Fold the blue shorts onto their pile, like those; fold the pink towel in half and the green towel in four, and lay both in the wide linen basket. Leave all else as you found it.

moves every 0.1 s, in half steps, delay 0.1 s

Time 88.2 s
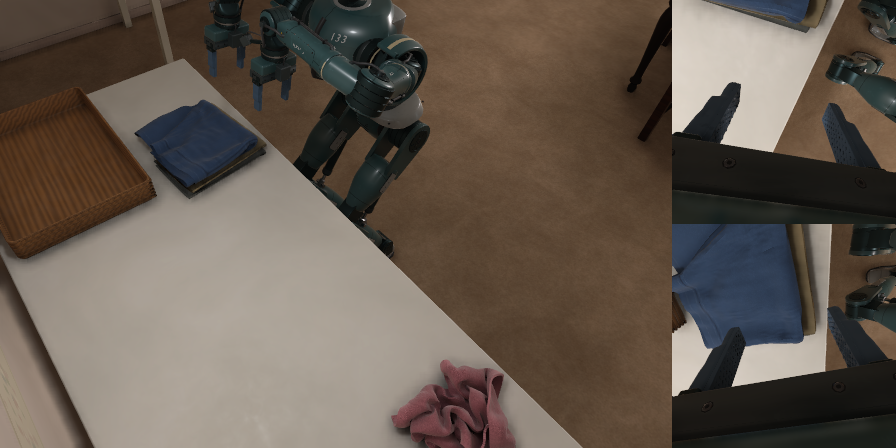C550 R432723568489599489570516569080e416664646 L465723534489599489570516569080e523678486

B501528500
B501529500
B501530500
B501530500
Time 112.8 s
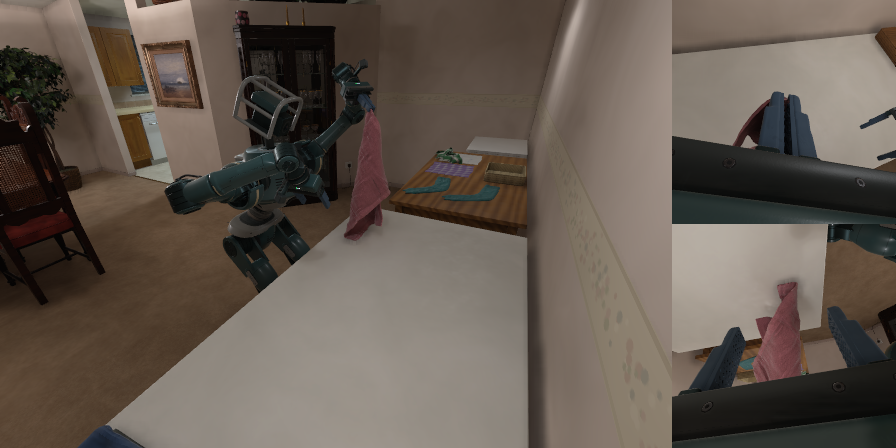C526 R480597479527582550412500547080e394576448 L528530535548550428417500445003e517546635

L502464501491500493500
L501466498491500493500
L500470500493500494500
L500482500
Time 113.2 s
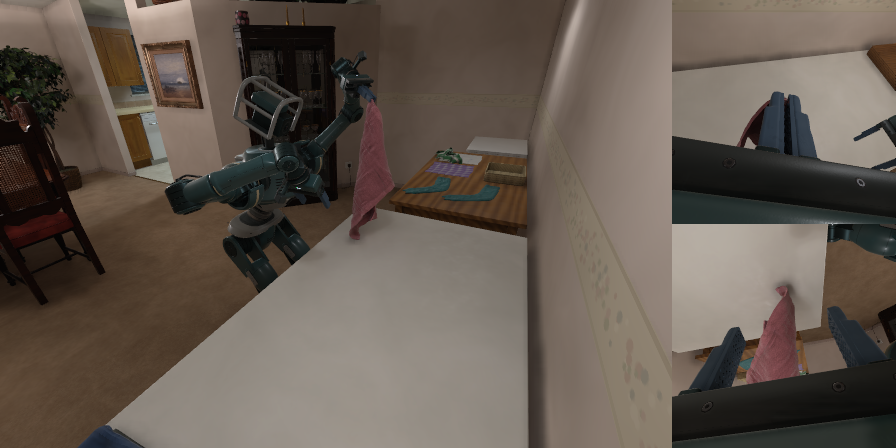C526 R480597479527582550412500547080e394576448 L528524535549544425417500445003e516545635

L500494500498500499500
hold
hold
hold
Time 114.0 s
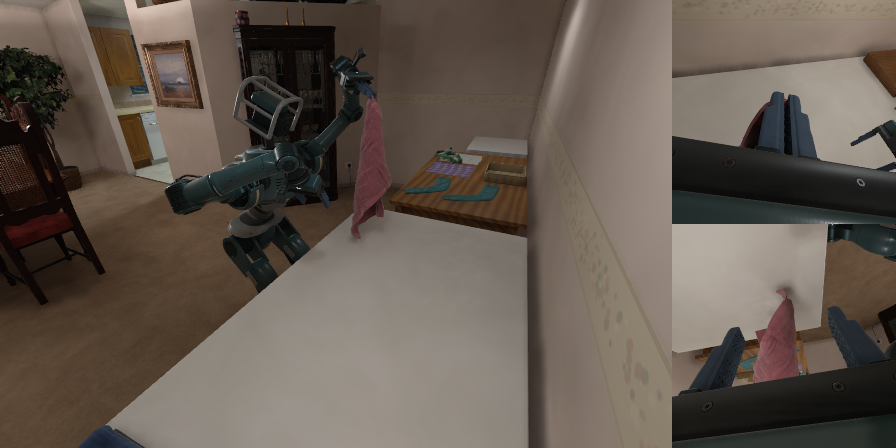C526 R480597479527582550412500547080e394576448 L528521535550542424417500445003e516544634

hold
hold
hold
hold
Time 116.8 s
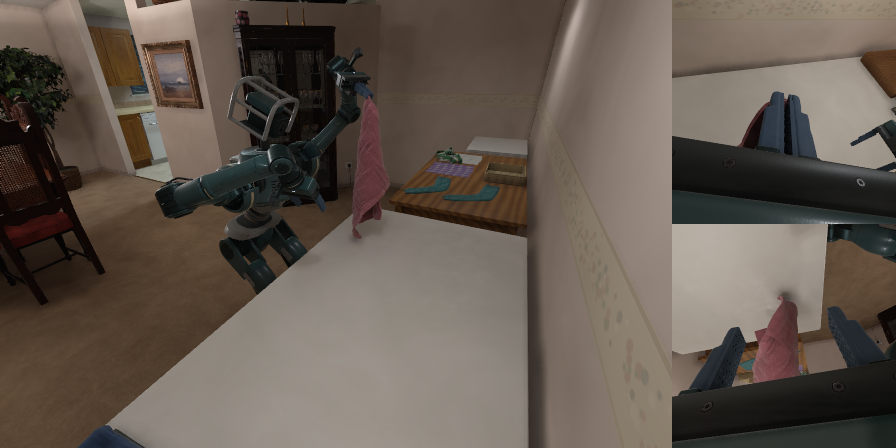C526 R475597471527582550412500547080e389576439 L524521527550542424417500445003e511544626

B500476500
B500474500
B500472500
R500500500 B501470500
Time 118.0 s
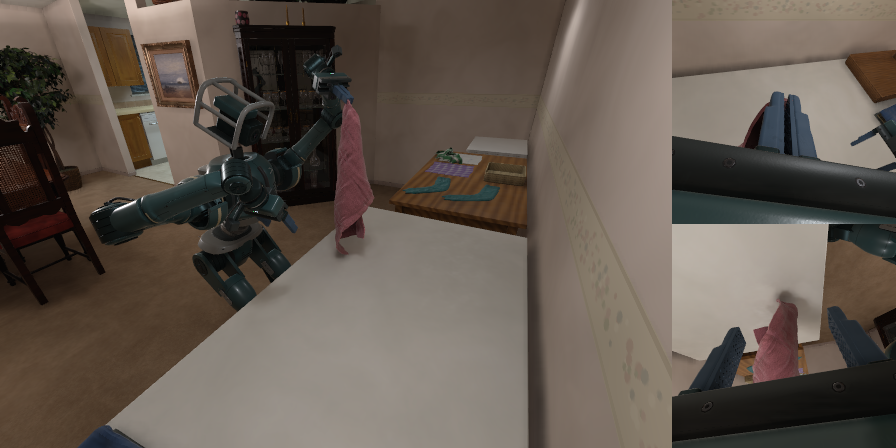C526 R457597438527582551412500547080e372576406 L506521494550542424417500445003e493544594

B500459501
B501459500
B501459500
B501459500
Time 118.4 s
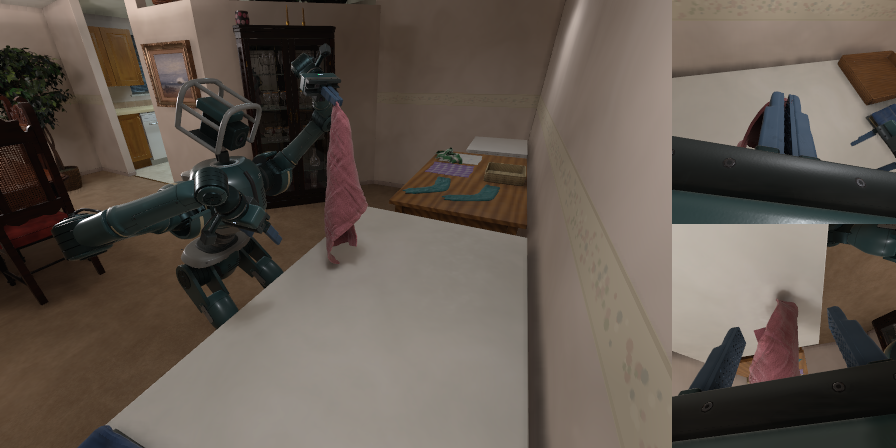C526 R449597423527582551412500547080e363576391 L497521479550542425417500444003e484544579

B500459501
B500459501
B500459501
B501460500
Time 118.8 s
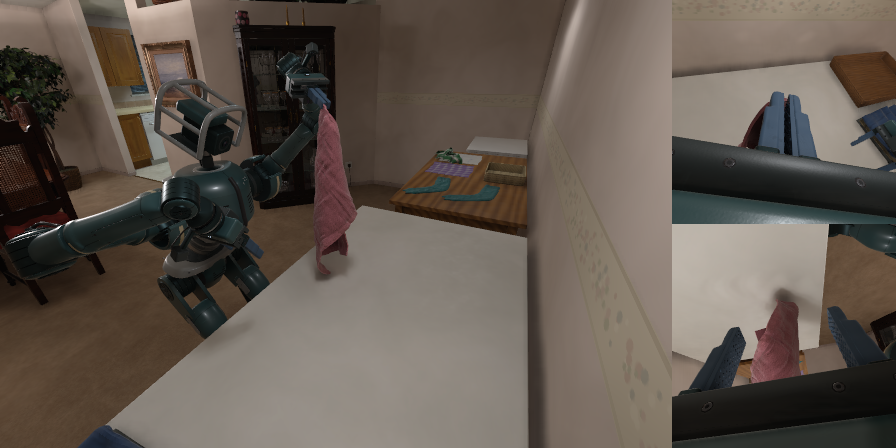C526 R441597408527582551412500547080e355576376 L489521464550542425417500444003e476544563

B501461500
B501462500
B500463501
B500464501
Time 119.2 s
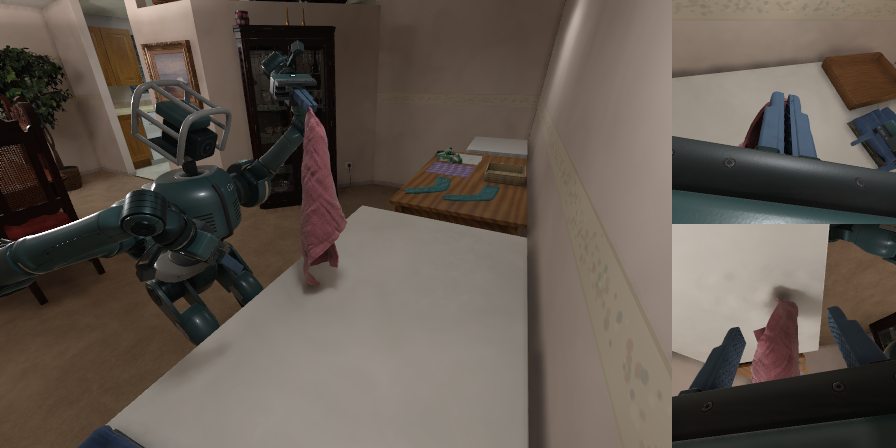C526 R433597393527582551412500547080e347576361 L481521449550542425417500444003e468544549

B500465500
B501467500
B501469500
B500471501
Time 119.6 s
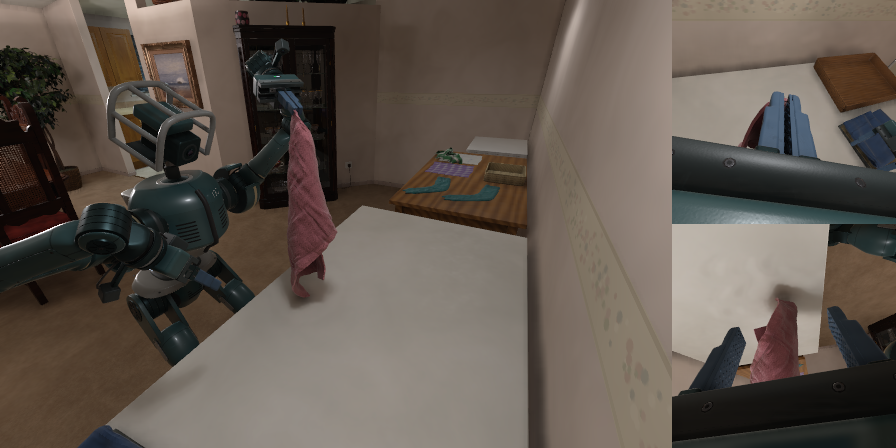C526 R425597379527582551412500547080e339576345 L473521435551542425417500444003e459544533

B500472501
B500474500
B501476500
B500479500
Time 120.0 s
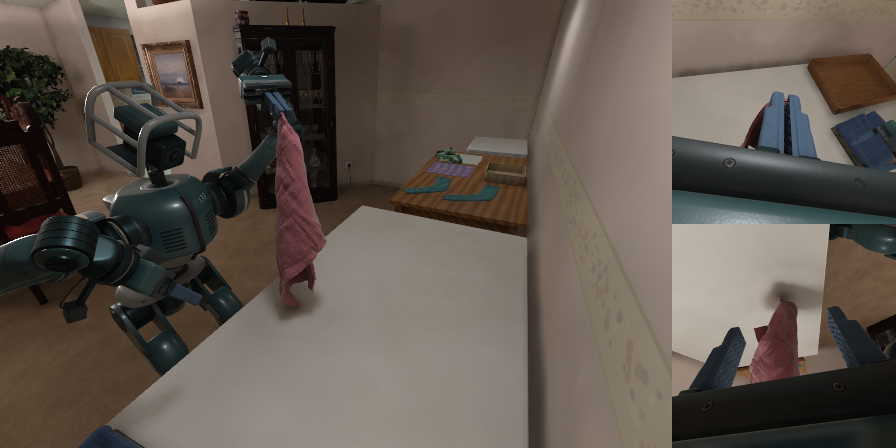C526 R420597368527582551411500547080e334576335 L468521425551542425417500444003e454544523

B500481500
B500483500
B500485500
B500488500
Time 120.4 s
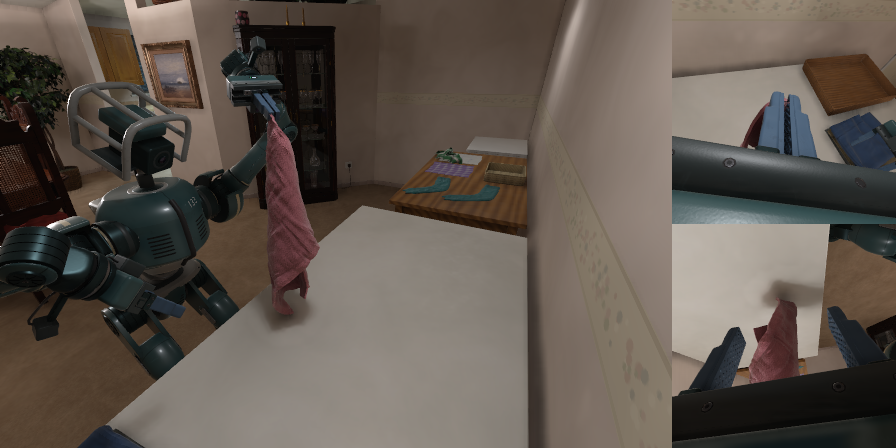C526 R416597362527582551411500547080e331576330 L464521419551542425417500444003e451544518

B500490500
B501493500
B500495500
hold
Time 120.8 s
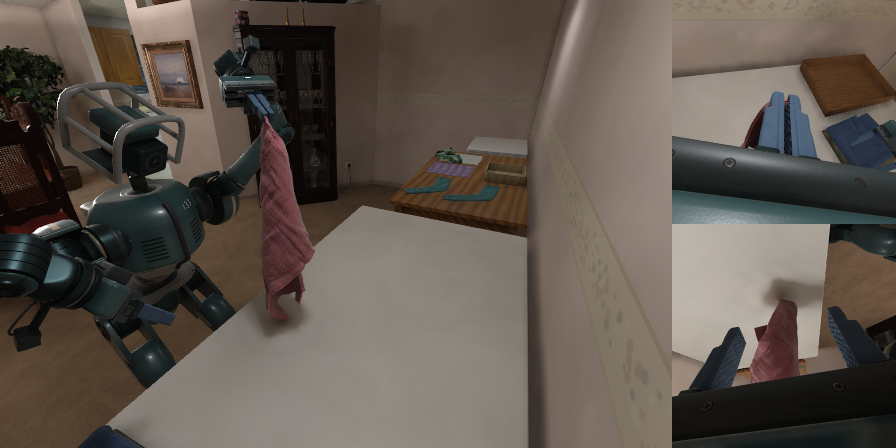C526 R414597358527582551411500546080e329576326 L462521415551542425417500444003e449544514

hold
hold
hold
hold
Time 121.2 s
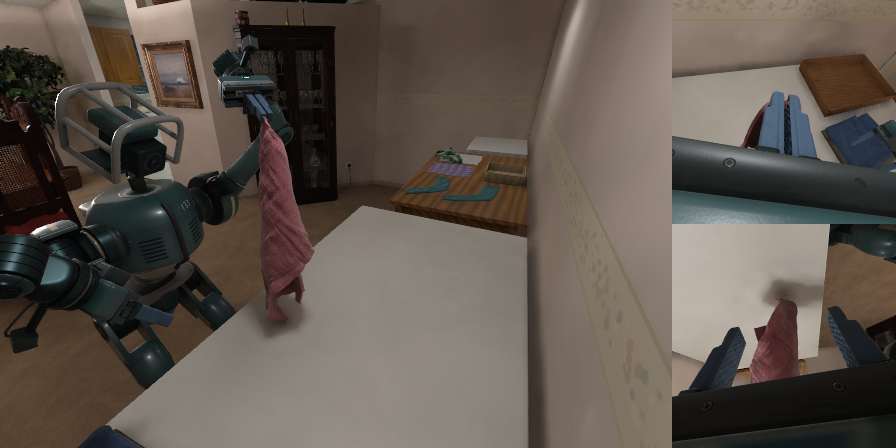C526 R414597358527582551411500547080e328576326 L462521415551542425417500444003e448544514

hold
hold
hold
hold
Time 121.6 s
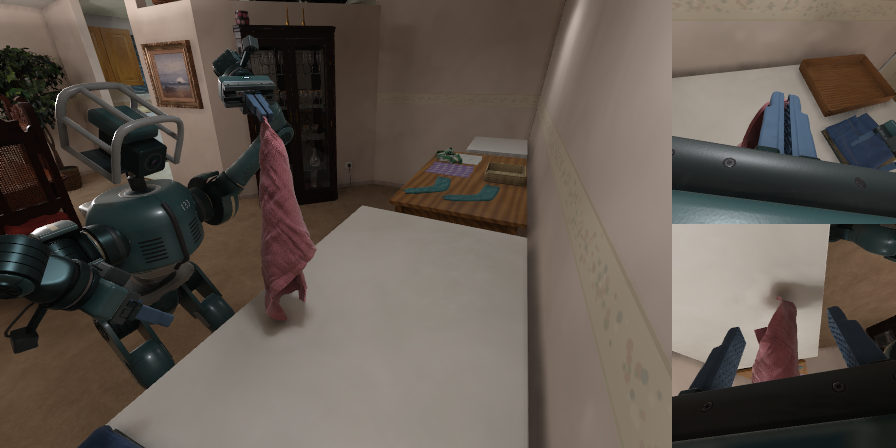C526 R414597358527582551411500547080e328576326 L462521415551542425417500444003e448544514

hold
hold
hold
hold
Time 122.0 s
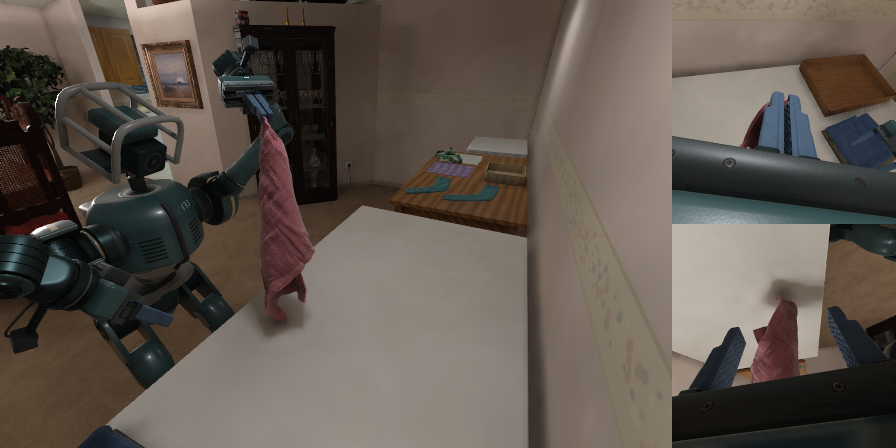C526 R414597358527582551411500547080e328576326 L462521415551542425417500444003e448544514

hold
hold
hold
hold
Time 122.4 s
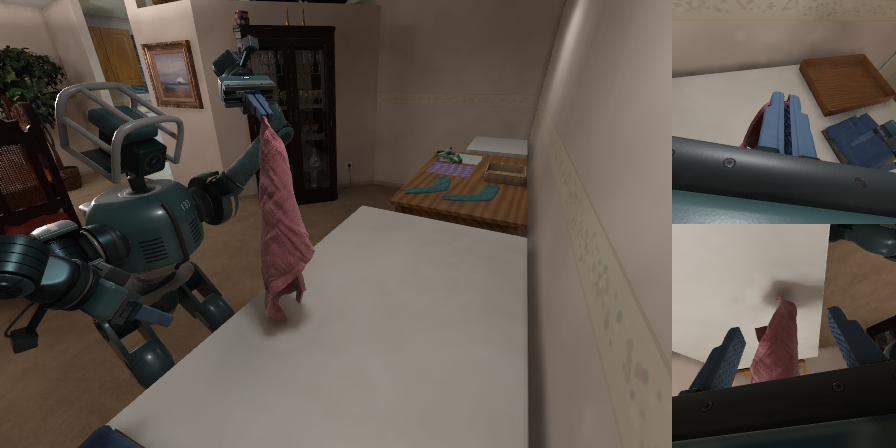C526 R414597358527582551411500547080e328576326 L462521415551542425417500444003e448544514

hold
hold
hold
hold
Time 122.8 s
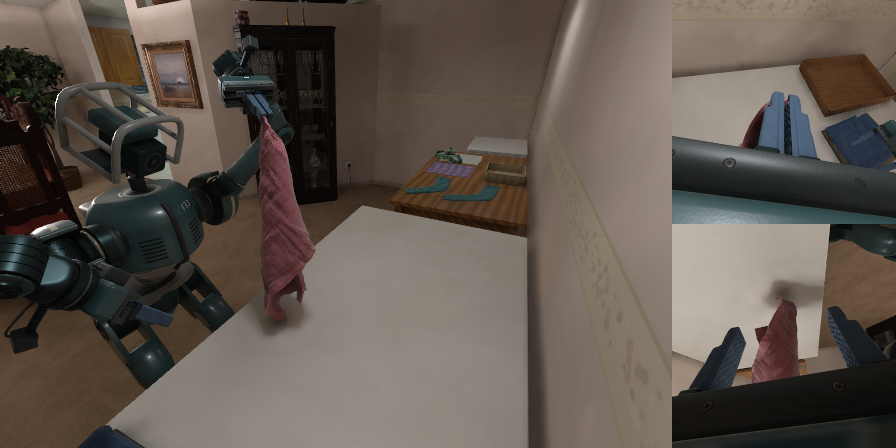C526 R414597358527582551411500547080e328576326 L462521415551542425417500444003e448544514

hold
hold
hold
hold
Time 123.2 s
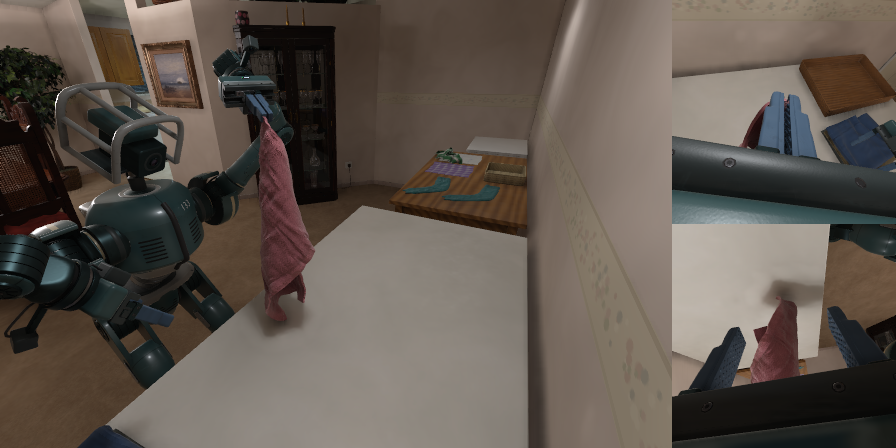C526 R414597358527582551411500547080e328576326 L462521415551542425417500444003e448544514

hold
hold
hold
R500500500500500500470
R501498502501502498500
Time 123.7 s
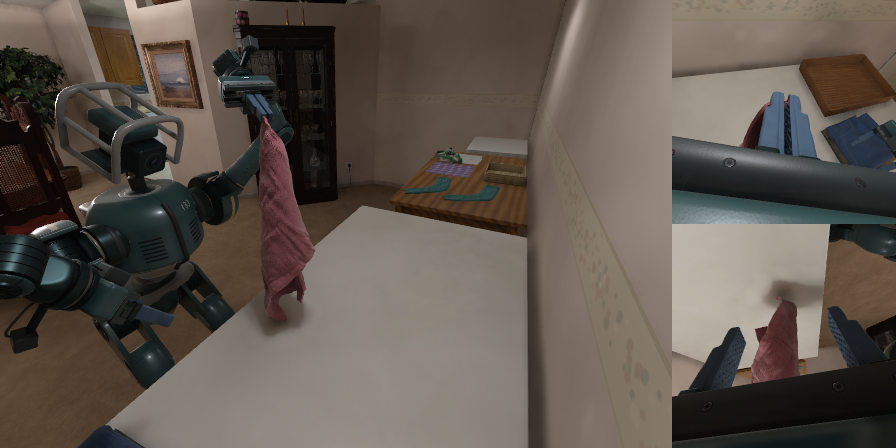C526 R414597358527582551411500547079e328576326 L462521415551542425417500444003e448544514

R505496505502504499500 L501500498500498500500
R506496508503504497500 L503500497500496500500
R507496510504506495500 L505498495500496500500
R507494510504506495500 L507498496500494500500
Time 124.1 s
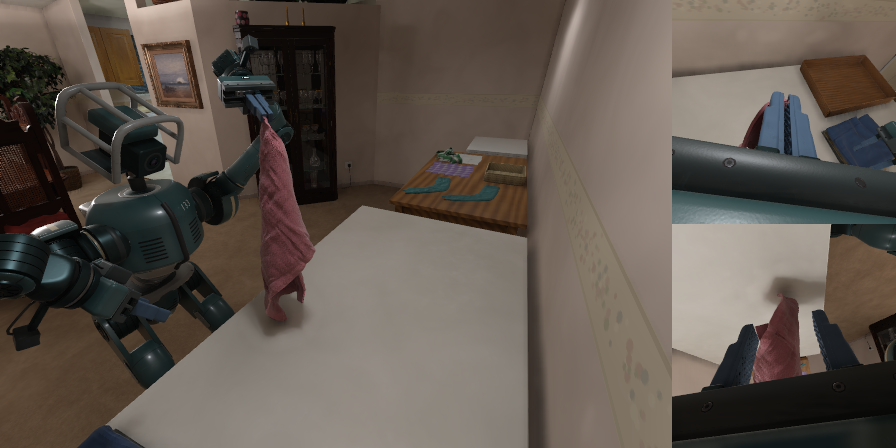C526 R415596359529581551412501548050e328576326 L462521414552542425418500443003e448544513

R509492513505508495500 L508498494500492500500
R511492513505508495500 L509498490500490500500
R511492513506510493500 L509498490500490500500
R510490515507510491500 L511498491501488498500
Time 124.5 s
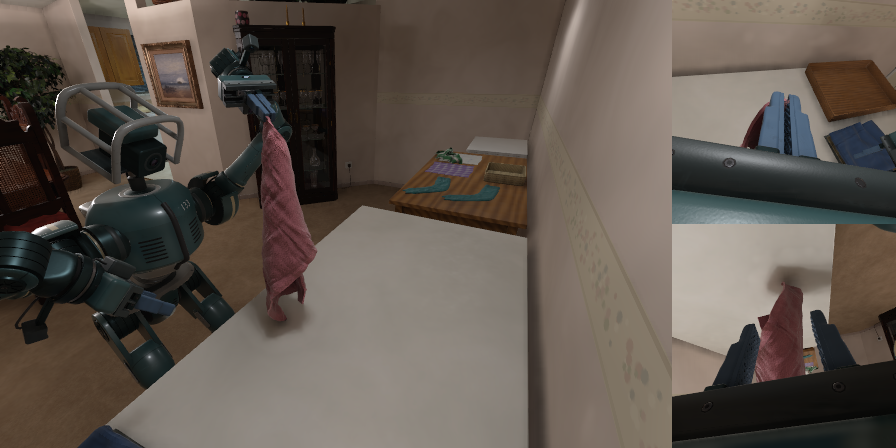C526 R417595362535578552415502553050e327576326 L464521413555542428421500439003e447543511

R512488518507510491500 L513496489501486498500
R514488518508510492500 L514496487500486500500
R515488519508512492500 L515496485500486500500
R515490521508514492500 L516496486500484500500
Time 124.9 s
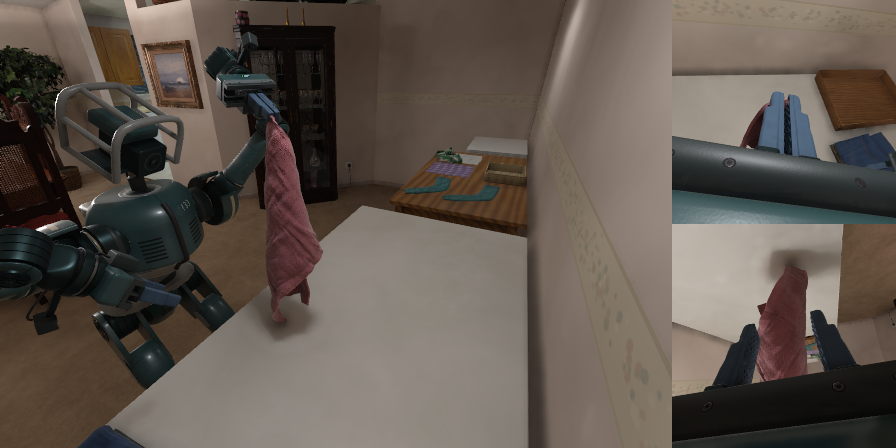C526 R419592365543573553420504560050e326577326 L467521410562542434427500432003e446540507

R515488521507514491500 L516498486500482500500
R515488519509514490500 L519496485500482500500
R517486521509514490500 L519496485500482500500
R517486521509514490500 L517496484500482500500
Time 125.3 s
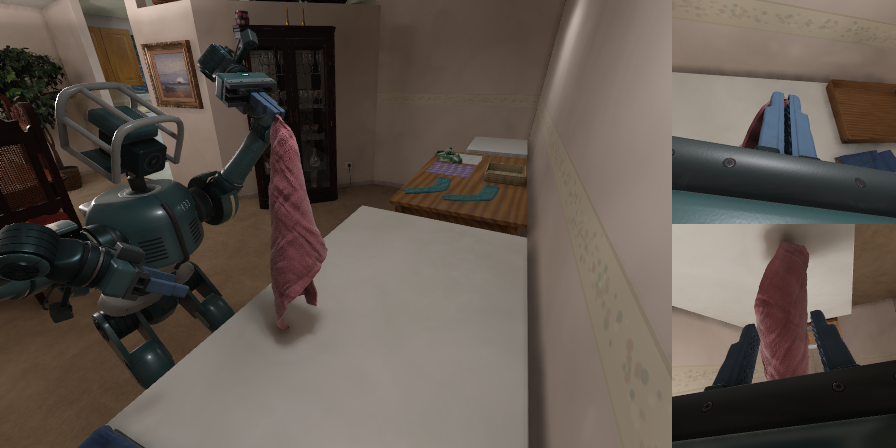C526 R423590370554566552428505569050e324578326 L471520407570542443437500422003e443537499

R516486523509514490500 L517496484500482500500
R517486521509514490500 L517496484500482500500
R517486521509514490500 L517496484501482498500
R517486521509514490500 L517496484501482498500
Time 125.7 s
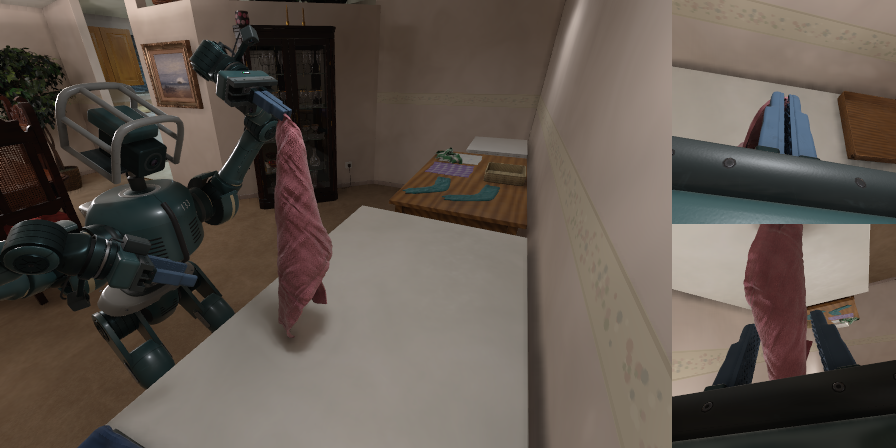C526 R426587374563560550435505576050e324578326 L474519404576543451446500416003e440536494

R515486521509514490500e497490503 L517496484500482500500
R515486519507514490500 L516496486500482500500
R515488519507512490500 L516498486500482500500
R515490519508512492500 L515498485500484500500
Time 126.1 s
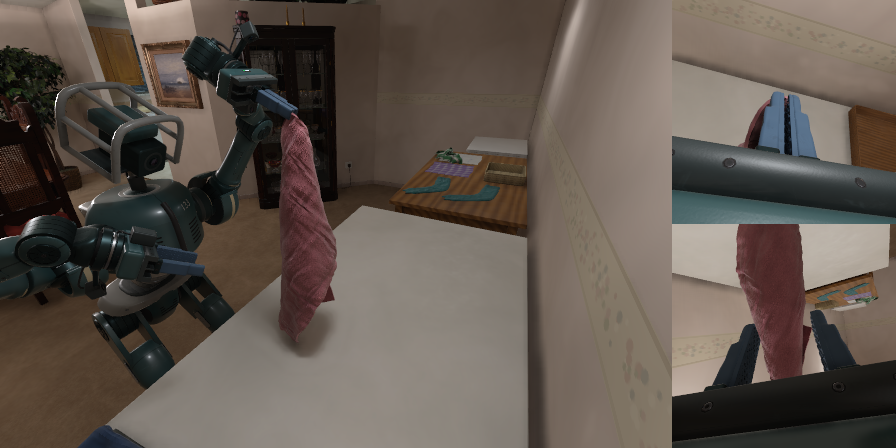C526 R430584378572552546443505582050e323576326 L478518400582542462458500409003e437534485

R514488516508512492500 L515498485500484500500
R512488518507512491500 L513496489500486500500
R512488516507512491500 L511498489500488500500
R512490516506510493500 L511498491501488498500
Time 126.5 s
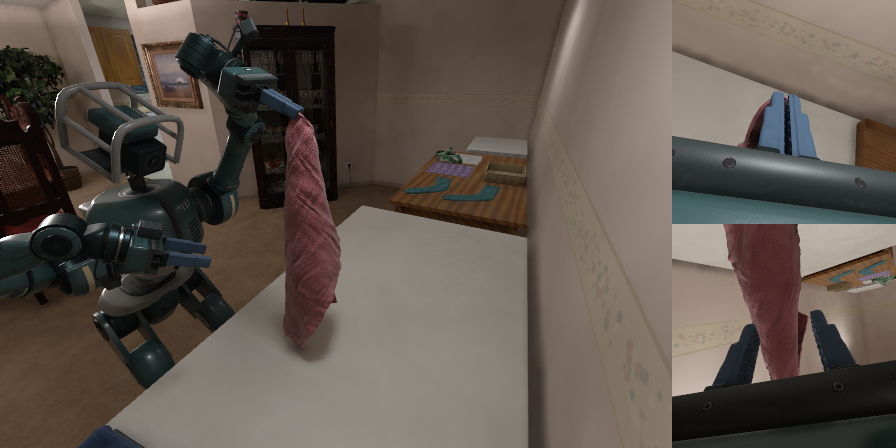C526 R433581383580544542452503588050e324574327 L481517397586543472469500405003e432534475

R511490513506510493500 L511498491501488498500
R509492513506508493500 L508498492500490500500
R507492510506508493500 L506498493500492500500
R507494510504506495500 L505500495498494499500
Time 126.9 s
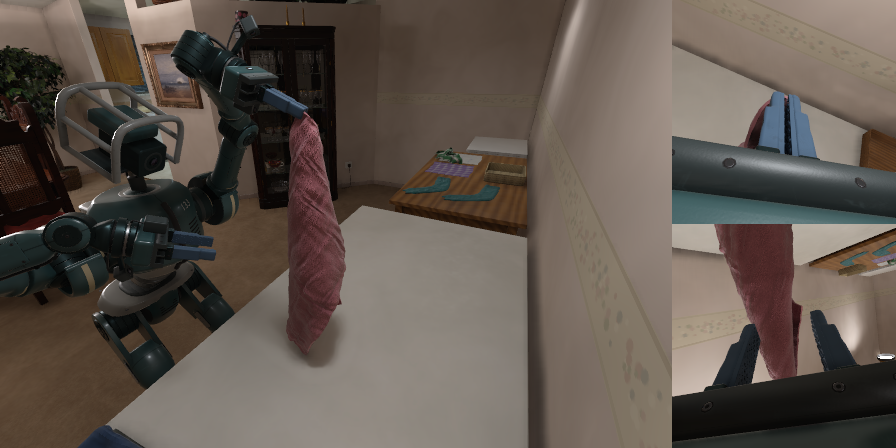C526 R436579386584538538458501591050e326571327 L483517395588542479477500403003e429535468

R506494510503506497500 L503500497500494500500
R506494508503506497500 L503500497500496500500
R505494505503504497500e500486506
hold
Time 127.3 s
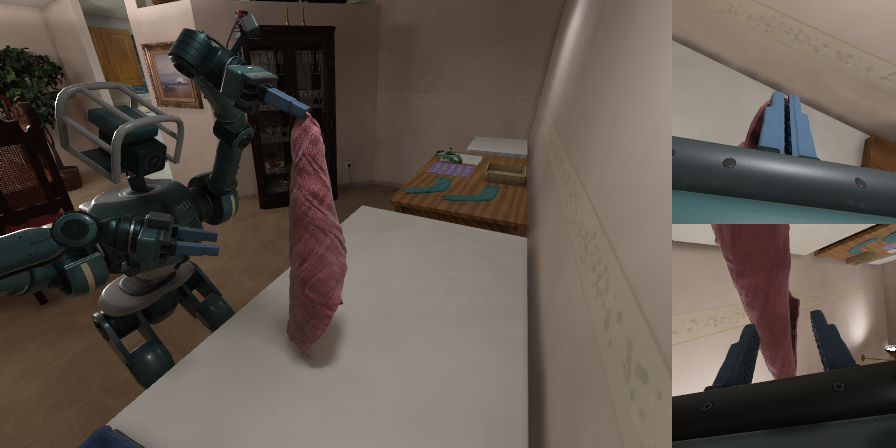C526 R437578387587535535462500593050e326570328 L484517395589542482480500402003e428536466

L501498502
R500500500 L500498500
hold
hold
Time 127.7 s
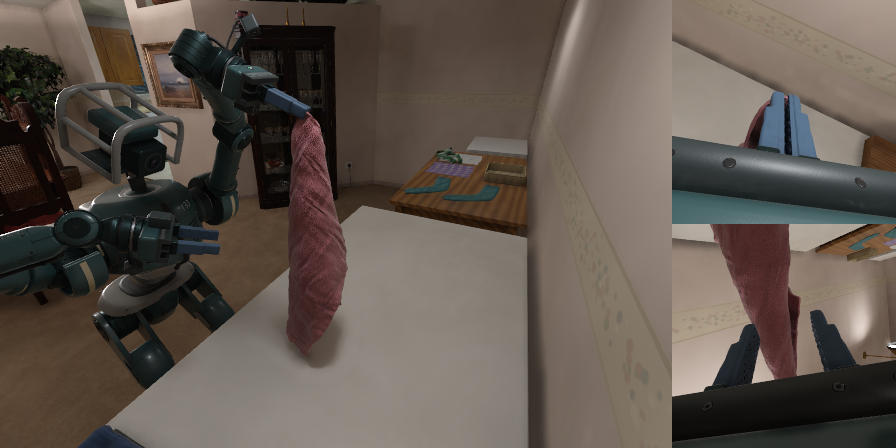C526 R437578388587534535463500593050e326568328 L484517394589542482480500402003e428536466

hold
hold
hold
hold
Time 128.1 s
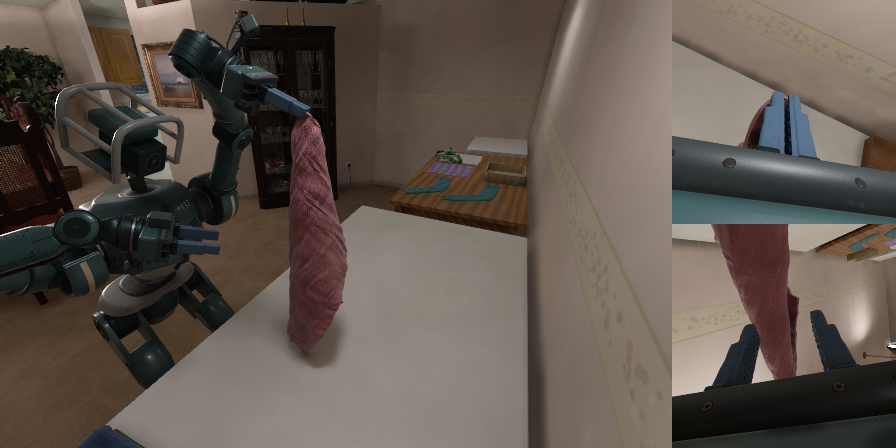C526 R437578388587534535463500593050e326568328 L484517394589542482480500402003e428536466

hold
hold
R505500504500502500490
R512500510
